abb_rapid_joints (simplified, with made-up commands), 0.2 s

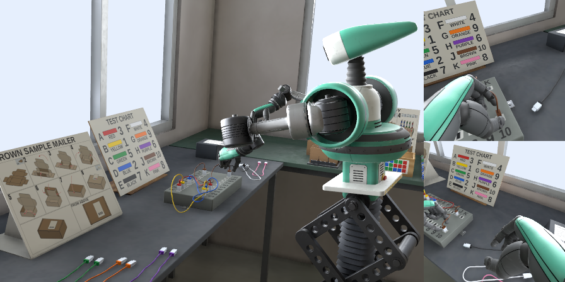R joints 52 65 -34 75 108 -72 -14, 542 -364 204, -17 47 -86, 93 36 1, 10, tips 15 29 124, 15 64 125, 6 44 74, -10 41 66, -22 39 60. L joints 80 15 -100 92 22 -59 117, 540 -120 84, 18 -43 -89, -98 -15 -12, 12, tips 15 -28 125, 15 -65 125, 6 -44 72, -10 -40 65, -22 -40 57. Torso joints 262. Base. Camera -427 1721 635, 49 -85 -21, -86 -51 6
T_ROB_R: MoveAbsJ [51.7,64.8,-33.7,75.5,107.8,-71.9,-14.0], v10, fine, tool0;
T_ROB_R: g_MoveTo 9.7;
T_ROB_R: Set_thumb [15.1,29.3,124.3];
T_ROB_R: Set_index [15.2,64.4,125.1];
T_ROB_R: Set_middle [6.1,43.6,74.2];
T_ROB_R: Set_ring [-9.9,40.6,66.0];
T_ROB_R: Set_little [-21.6,39.1,59.9];
T_ROB_L: MoveAbsJ [80.3,15.2,-99.7,91.9,22.1,-59.4,117.0], v10, fine, tool0;
T_ROB_L: g_MoveTo 11.6;
T_ROB_L: Set_thumb [14.8,-28.0,124.5];
T_ROB_L: Set_index [15.1,-65.5,125.2];
T_ROB_L: Set_middle [6.1,-43.7,71.6];
T_ROB_L: Set_ring [-10.0,-40.1,65.1];
T_ROB_L: Set_little [-21.7,-39.7,57.0];
Set_torso [262.1];
Set_base [0.0,0.0,0.0];

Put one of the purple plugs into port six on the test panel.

T_ROB_R: Set_thumb [15.1,29.4,124.3];
T_ROB_R: Set_index [14.7,64.3,124.9];
T_ROB_R: Set_middle [6.0,43.7,74.5];
T_ROB_R: Set_ring [-9.9,40.7,66.1];
T_ROB_R: Set_little [-21.4,39.1,59.8];
T_ROB_L: MoveAbsJ [82.0,17.1,-98.2,95.4,24.2,-61.4,115.6], v150, fine, tool0;
T_ROB_L: g_MoveTo 10.2;
T_ROB_L: Set_thumb [15.1,-29.0,124.4];
T_ROB_L: Set_index [15.0,-65.1,125.3];
T_ROB_L: Set_middle [6.1,-43.7,73.4];
T_ROB_L: Set_ring [-10.1,-40.2,65.2];
T_ROB_L: Set_little [-21.5,-39.7,58.4];
Set_base [-0.1,0.1,0.0];
